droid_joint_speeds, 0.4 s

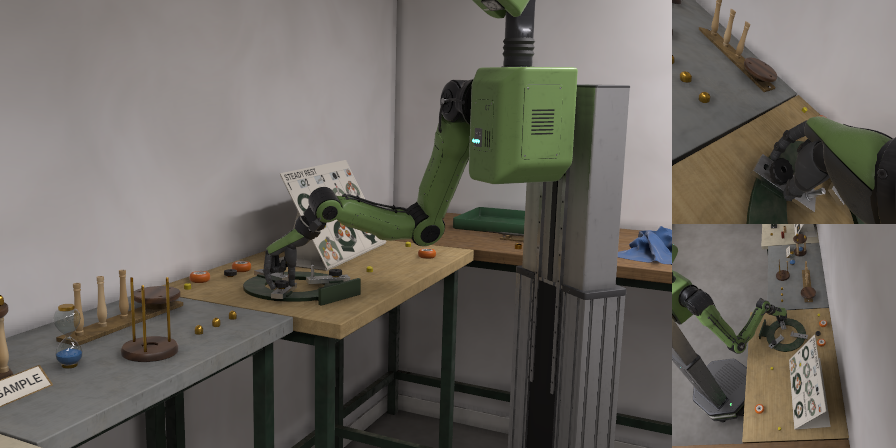R joints 2 23 109 -81 41, 478 -324 40, 0 0 -100, 82 -58 0, 11, tips -5 29 125, 34 64 125, 6 45 69, -10 42 61. Torso joints 816. Base. Camera 1033 1471 537, -35 -92 -18, -93 36 1

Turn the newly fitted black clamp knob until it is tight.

[0.00, 0.00, 0.00, 0.00, 0.00, 1.00, 0.034, 0.020, -0.002, -0.020, -0.025, -0.009, 0.000, 0.000, 0.000, 0.000, 0.000, 0.000, 0.000, 0.000, 0.000, 0.000]
